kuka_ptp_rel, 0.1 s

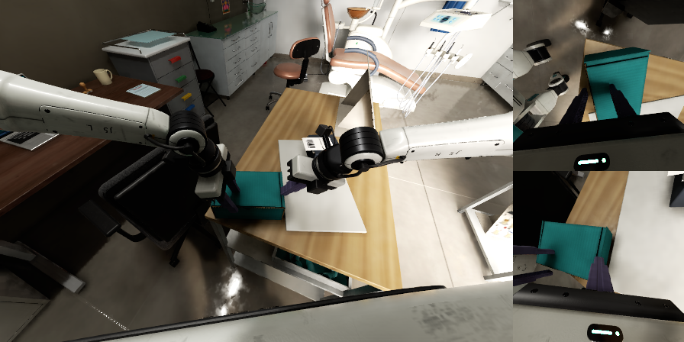R joints 102 54 -117 127 -109 48 -93, 424 -131 896, 30 34 -89, -8 -92 -37, 0. L joints 109 22 -120 109 -80 51 -19, 412 25 896, 6 -22 -97, 99 -14 9, 53. Torso joints 367. Base. Head -7 50. Camera 143 -8 1332, 64 -8 -76, -12 -99 0

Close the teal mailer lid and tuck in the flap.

R: PTP_REL {A1 -0.03, A2 0.01, A3 -0.02, A4 -0.06, A5 0.03, A6 -0.05, A7 -0.08}
L: PTP_REL {A1 -0.05, A2 -0.05, A3 0.01, A4 -0.09, A5 0.02, A6 0.02, A7 -0.04}
L: GRIP(52.8)
